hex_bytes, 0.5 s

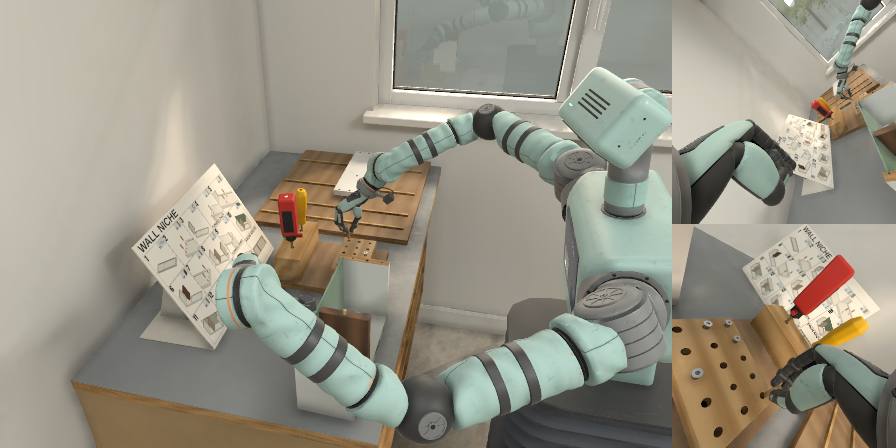R 20 812 1288, 0 100 -1, -100 0 -9, 1, tips 12 32 104, 20 46 105, 5 46 104. L -146 556 699, -12 91 40, 24 42 -88, 0, tips 18 -37 67, 14 -40 105, 5 -37 63. Base. Camera 912, -1 52 85, 100 2 0

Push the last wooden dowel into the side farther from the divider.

86780331B7FC7FF7F3FFF80580E7FF8017EF7FB800800800800800800800800800FFF800800800800800800800800800800800800
